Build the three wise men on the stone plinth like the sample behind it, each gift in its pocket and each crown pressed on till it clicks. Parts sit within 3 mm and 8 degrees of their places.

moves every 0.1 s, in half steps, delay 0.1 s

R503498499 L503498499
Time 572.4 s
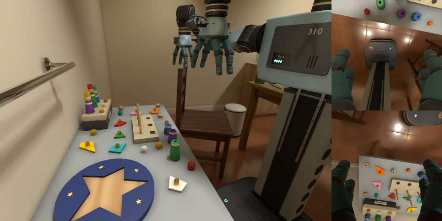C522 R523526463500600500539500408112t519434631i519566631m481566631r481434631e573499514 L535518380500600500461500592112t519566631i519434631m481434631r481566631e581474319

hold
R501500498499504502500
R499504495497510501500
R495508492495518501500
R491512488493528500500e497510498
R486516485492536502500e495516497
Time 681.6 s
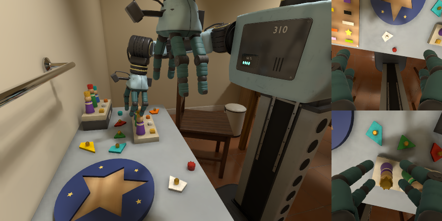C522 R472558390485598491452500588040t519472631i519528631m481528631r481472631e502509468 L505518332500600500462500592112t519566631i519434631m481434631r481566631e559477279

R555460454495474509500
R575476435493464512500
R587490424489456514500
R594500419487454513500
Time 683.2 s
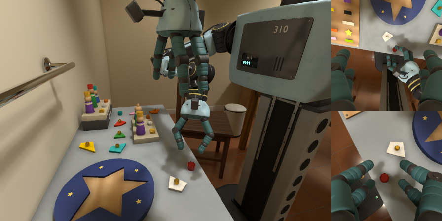C522 R520571348489587452403500523040t519472631i519528631m481528631r481472631e499523445 L505518332500600500462500592112t519566631i519434631m481434631r481566631e559477279

hold
hold
hold
hold
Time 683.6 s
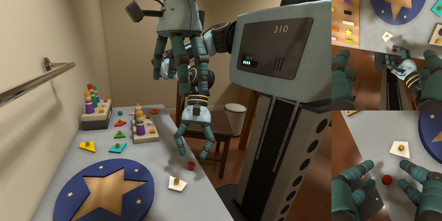C522 R521574347489587451402500521040t519472631i519528631m481528631r481472631e499525445 L505518332500600500462500592112t519566631i519434631m481434631r481566631e559477279

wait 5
R502518501
R502538501
R502552501
R502554501
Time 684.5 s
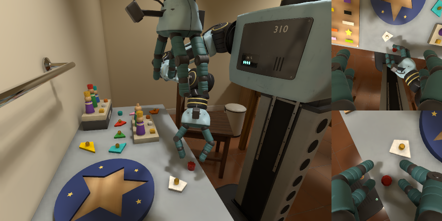C522 R520577347489587451402500522040t519472631i519528631m481528631r481472631e500526445 L505518332500600500462500592112t519566631i519434631m481434631r481566631e559477279

R503546502
R502534501
R503522502
R502510501
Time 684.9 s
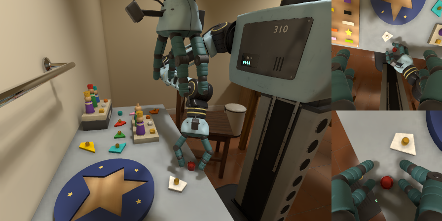C522 R521584347489587451402500522040t519472631i519528631m481528631r481472631e502530446 L505518332500600500462500592112t519566631i519434631m481434631r481566631e559477279

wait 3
Rm500497501r500503501
hold
hold
Rm500497501r500503501
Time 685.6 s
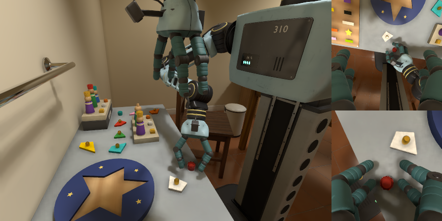C522 R521585347489587451402500522040t519472631i519528631m481526632r481474632e502530446 L505518332500600500462500592112t519566631i519434631m481434631r481566631e559477279

hold
Rm500497501r500503501
Rm500497500r500503500
Rm500496500r500504500
Rm500496500r500504500
Rm500496500r500504500
Rm500496500r500504500
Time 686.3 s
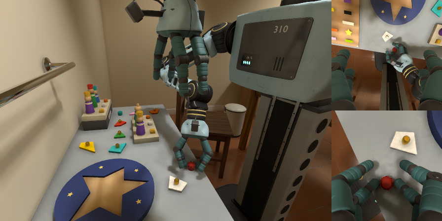C522 R521585347489587451402500522040t519472631i519528631m481520633r481479633e502530446 L505518332500600500462500592112t519566631i519434631m481434631r481566631e559477279

Rm500495499r500505499
Rm500495499r500505499
hold
R502484501e494490499
R500458500e487478499
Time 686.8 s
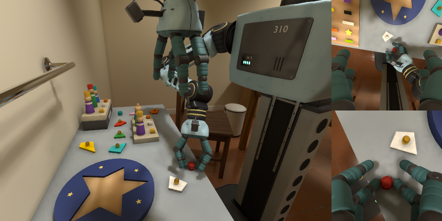C522 R521585347489587451402500522040t519472631i519528631m481519633r481481633e502530446 L505518332500600500462500592112t519566631i519434631m481434631r481566631e559477279

R492426509e482462508
R480398523499498502500e479446527
R465386544500496500500e484434555
R448388565500492500500e494426580
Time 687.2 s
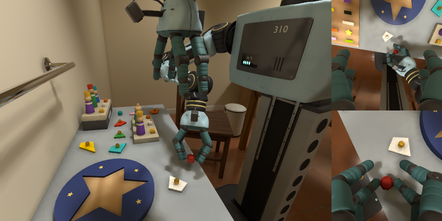C522 R519576348489587451402500522040t519472631i519528631m481519633r481481633e500526447 L505518332500600500462500592112t519566631i519434631m481434631r481566631e559477279

R434400580500492500500e508424605
R425414592500490500500e525426615
R419426598500490500500e541432619
R413438604500490500500e555438616
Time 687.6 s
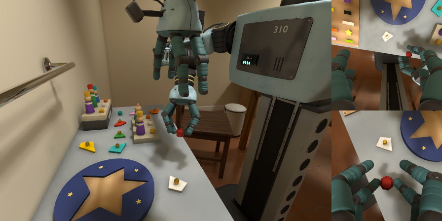C522 R510560360491586451402500518040t519472631i519528631m481519633r481481633e500514462 L505518332500600500462500592112t519566631i519434631m481434631r481566631e559477279

R411446608500490500500
R409456611500490500500
R406462612500490500500
R405470614500488500500
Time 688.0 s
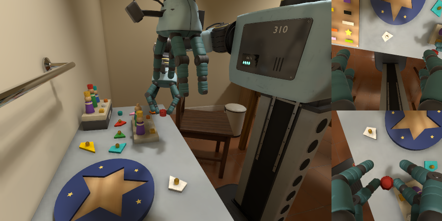C522 R497551376494586450401500512040t519472631i519528631m481519633r481481633e510505479 L505518332500600500462500592112t519566631i519434631m481434631r481566631e559477279

R403480613500488500500
R405490614501490503500
R414500602501490503500
R432512583
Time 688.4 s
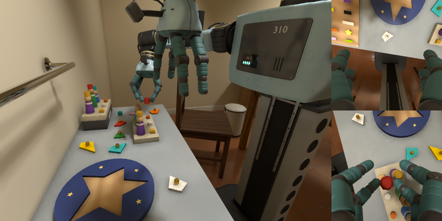C522 R481547394498586449400501506040t519472631i519528631m481519633r481481633e519501489 L505518332500600500462500592112t519566631i519434631m481434631r481566631e559477279

R455520557
R476524532502498501500
R489520514
R498512503
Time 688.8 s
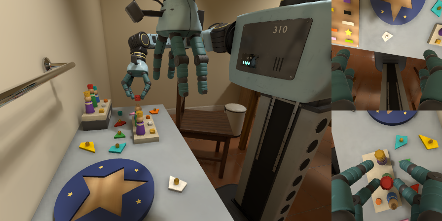C522 R473549405499586449400500502040t519472631i519528631m481519633r481481633e523500491 L505518332500600500462500592112t519566631i519434631m481434631r481566631e559477279

hold
hold
hold
hold
hold
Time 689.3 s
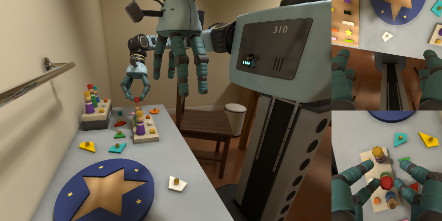C522 R472552406499587450400500502040t519472631i519528631m481519633r481481633e523500491 L505518332500600500462500592112t519566631i519434631m481434631r481566631e559477279

R504498498
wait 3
R507502500
R511506502
R511514502
R507520500
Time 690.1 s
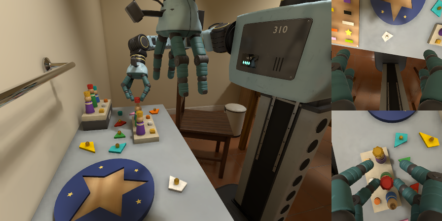C522 R472552406498587450400500502040t519472631i519528631m481519633r481481633e523500491 L505518332500600500462500592112t519566631i519434631m481434631r481566631e559477279

R504522500
R503520499
hold
R503506499
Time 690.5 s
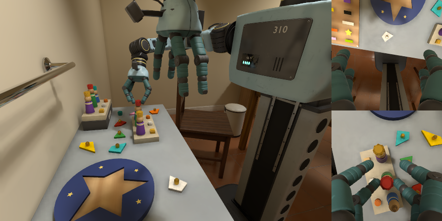C522 R473555406499587450400500502040t519472631i519528631m481519633r481481633e523500492 L505518332500600500462500592112t519566631i519434631m481434631r481566631e559477279

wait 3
Rm500498500r500502500
Rm500501500r500499500
Rt500498500i500502500m500502500r500498500
R503496499t500496500i500504500m500504500r500496500
R501488498t500499500i500501500
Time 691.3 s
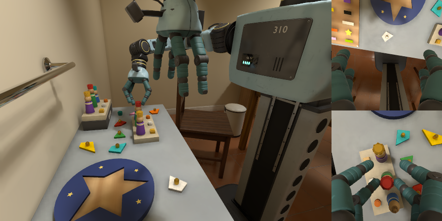C522 R473556406499587450400500502040t519472631i519528631m481520633r481480633e523500492 L505518332500600500462500592112t519566631i519434631m481434631r481566631e559477279

R501478498t500502500i500498500m500507499r500493499
R503470499m500508498r500492498
R504466498i500498500m500505498r500495498
R504474498
